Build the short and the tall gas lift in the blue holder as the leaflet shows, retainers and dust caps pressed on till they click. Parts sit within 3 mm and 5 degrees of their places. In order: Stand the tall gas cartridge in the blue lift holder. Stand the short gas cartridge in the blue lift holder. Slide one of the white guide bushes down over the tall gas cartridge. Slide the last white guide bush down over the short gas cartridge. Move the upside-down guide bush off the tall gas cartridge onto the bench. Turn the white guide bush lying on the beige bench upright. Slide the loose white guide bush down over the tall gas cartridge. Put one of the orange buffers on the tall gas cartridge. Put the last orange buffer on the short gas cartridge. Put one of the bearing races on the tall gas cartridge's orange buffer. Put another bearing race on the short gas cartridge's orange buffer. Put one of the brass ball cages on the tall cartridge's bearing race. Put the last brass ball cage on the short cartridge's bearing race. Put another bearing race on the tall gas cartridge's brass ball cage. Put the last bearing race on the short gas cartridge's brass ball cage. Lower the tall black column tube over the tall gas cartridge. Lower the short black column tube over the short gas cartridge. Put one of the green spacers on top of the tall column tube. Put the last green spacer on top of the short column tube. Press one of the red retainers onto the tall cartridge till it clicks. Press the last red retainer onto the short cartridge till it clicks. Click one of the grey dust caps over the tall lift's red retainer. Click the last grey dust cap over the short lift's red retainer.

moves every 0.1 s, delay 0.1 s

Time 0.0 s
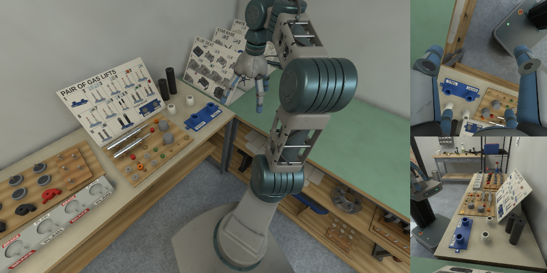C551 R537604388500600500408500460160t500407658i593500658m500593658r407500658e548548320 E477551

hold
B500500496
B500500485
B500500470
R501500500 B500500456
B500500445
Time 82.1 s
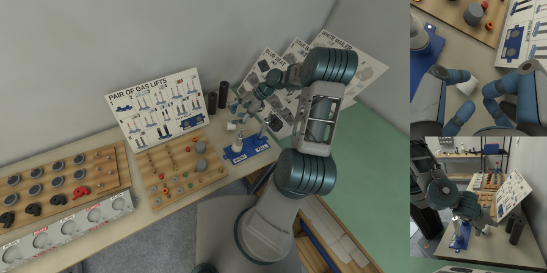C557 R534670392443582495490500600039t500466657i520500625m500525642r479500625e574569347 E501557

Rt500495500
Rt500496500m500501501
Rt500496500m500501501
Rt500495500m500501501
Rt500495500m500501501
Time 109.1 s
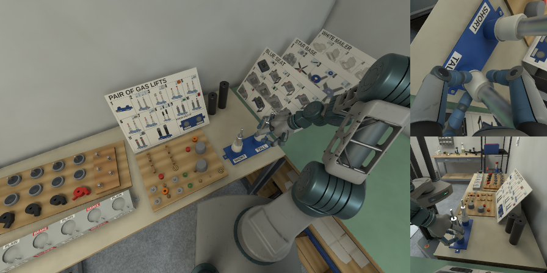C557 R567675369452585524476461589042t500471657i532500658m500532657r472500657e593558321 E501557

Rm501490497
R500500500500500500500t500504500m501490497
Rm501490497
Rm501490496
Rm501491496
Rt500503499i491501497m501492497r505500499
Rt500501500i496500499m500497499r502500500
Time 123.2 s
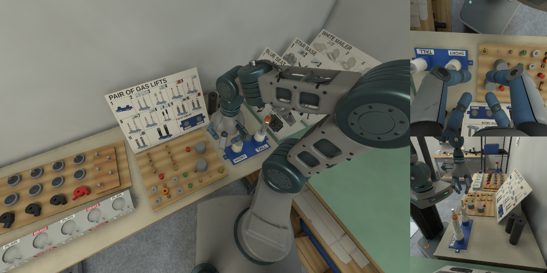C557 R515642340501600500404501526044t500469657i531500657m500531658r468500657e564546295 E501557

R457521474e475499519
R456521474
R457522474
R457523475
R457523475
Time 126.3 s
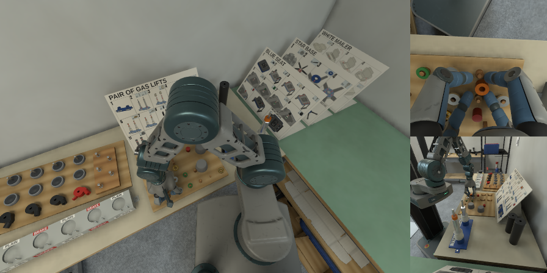C557 R458690305500600500403500526034t500474657i527500657m500527658r473500657e494562305 E501557

Rt500505500i495500500m500495500r505500500
Rt500505500i495500500m500494500r505500500
Rt500505500i495500500m500495500r505500500
Rt500503500i495500500m500494500r505500500
Rt500501499i498500499m500497499r502500499
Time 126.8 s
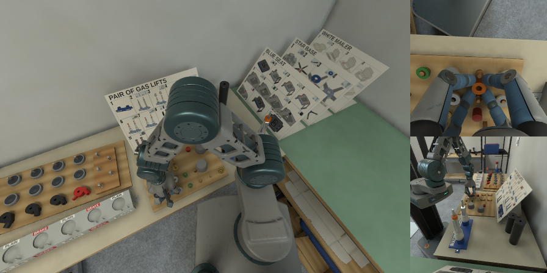C557 R458690305500600500403500526022t500480658i521500658m500521658r479500658e494562305 E501557

Rt500504498i493500497m500493496r506500497
Rt500508496i489500494m500488493r510500494
Rr511500495
Rm500489495
Rr509500496
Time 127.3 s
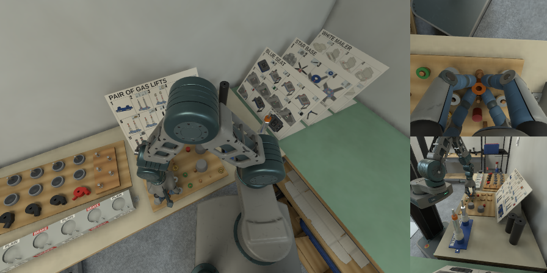C557 R458690305500600500404500526020t500481657i520500657m500520657r481500657e494562305 E501557

hold
hold
R502488501
R506475504
R518468510
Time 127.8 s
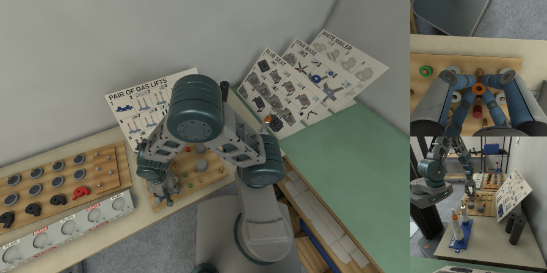C557 R459684306500600501403500526020t500481657i519500657m500520657r481500657e498558305 E501557

R529467517
R535468522
R536470523
R537472523
R538473524
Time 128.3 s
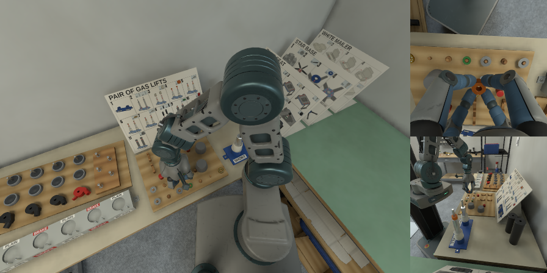C557 R476668317499600500403499526020t500481657i519500657m500520657r481500657e524549308 E501557

R539473524
R538473524
R538473524
R538474524
R538474524
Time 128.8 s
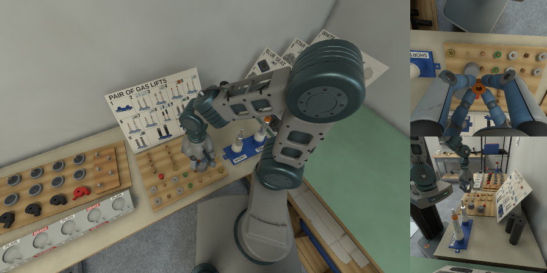C557 R497653330499600500403499526020t500481657i519500657m500520657r481500657e549545304 E501557

R538474525
R539475525
R539475525
R539475525
R539476525
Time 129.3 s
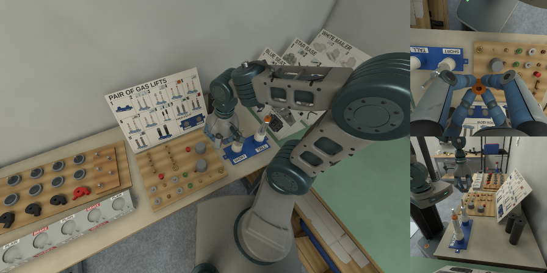C557 R515641342499600500403499526020t500481657i519500657m500520657r481500657e562545298 E501557

R539478526501500499500
R539481525
R533489521
R524497516
R513501509
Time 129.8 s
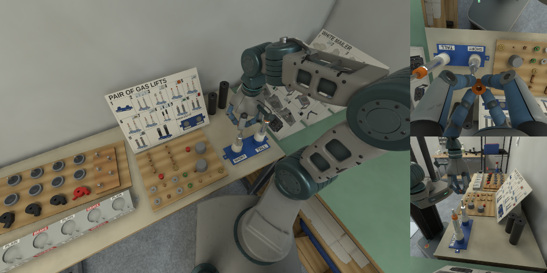C557 R534632354500600501403500526020t500481657i519500657m500520657r481500657e567545293 E501557

hold
hold
hold
hold
R500510500
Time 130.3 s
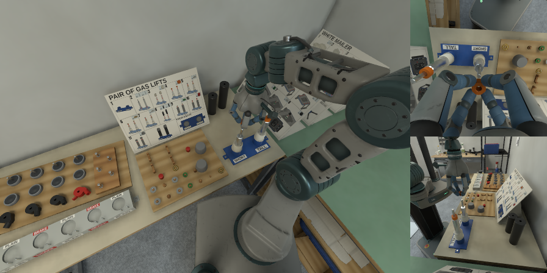C557 R536632355500600501403500526020t500481657i519500657m500520657r481500657e567545293 E501557

R500520499
R500520500
R500516500
R500514499
R500515500
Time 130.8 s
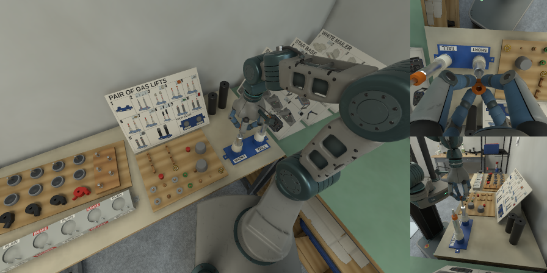C557 R536642355500600501403500526020t500481657i519500657m500520657r481500657e566545297 E501557

R500519500
R500523500
R500523500
R500520500
R500511500
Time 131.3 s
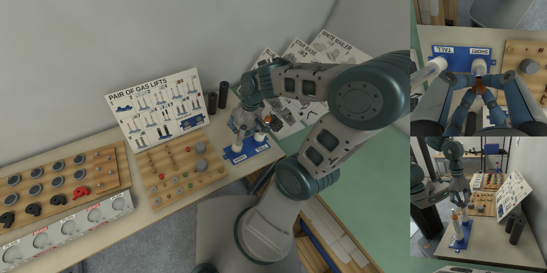C557 R536653355501600501403500526020t500481657i519500657m500520657r481500657e563545302 E501557

R500503500
hold
R500500500
hold
Rt500503499i495500498m500495498r505500498
Rt500499500i501500500m500501500r499500500
Rt500498500i502500500m500502500r498500500
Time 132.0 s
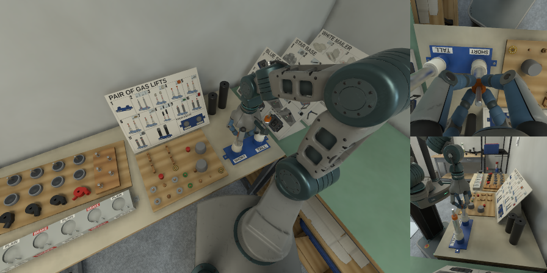C557 R536654355500600501403500526021t500480657i520500658m500520658r480500657e563546303 E501557

Rt500496500i504500500m500504500r496500500
Rt500493500i507500500m500507500r493500500
Ri506500500r494500500
Ri504500500m500504500
hold
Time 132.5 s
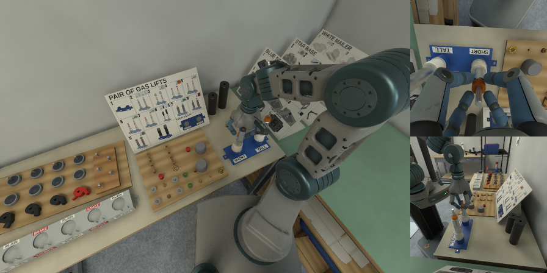C557 R536654355500600501403500526035t500473657i527500658m500527658r474500657e563546303 E501557

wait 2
R500484500t500499500i501500500m500501500r499500500
R499467499
R496456497
R489457494499500500500
R474476487
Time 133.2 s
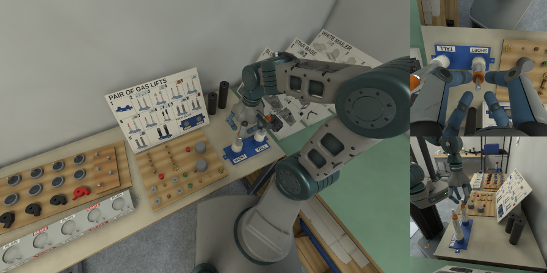C557 R536642355500600502403500526038t500472658i528500658m500528658r472500657e566545296 E501557

R459497480
R452513476
R452520476
R455524476
R456525477
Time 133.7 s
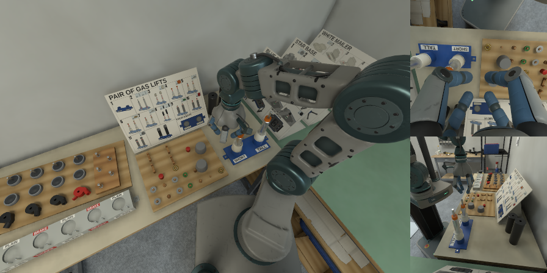C557 R514642343501600501403501526038t500472658i528500658m500529658r472500657e559545299 E501557

R456527477
R456527477
R456528477
R457529478e457506515
R457530478
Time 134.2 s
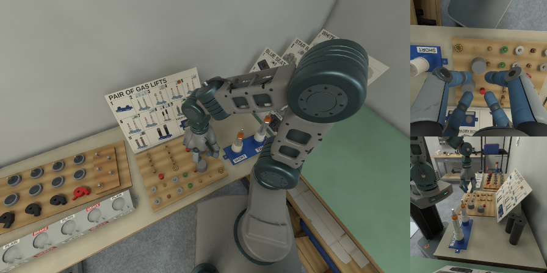C557 R491656331501600501403501526038t500472658i528500658m500529658r472500657e538546308 E501557

R459530478
R458531479
R461533480499500501500
R470531485
R479526490
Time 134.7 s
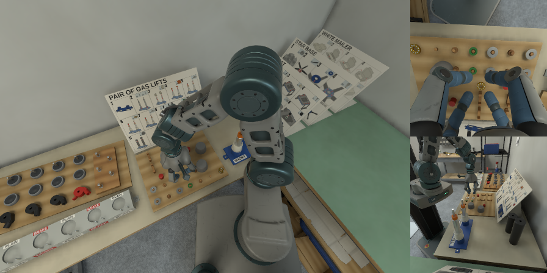C557 R469673320501600500403501526038t500472658i528500658m500529658r472500657e512553310 E501557

R490515496
R497505499
hold
hold
hold
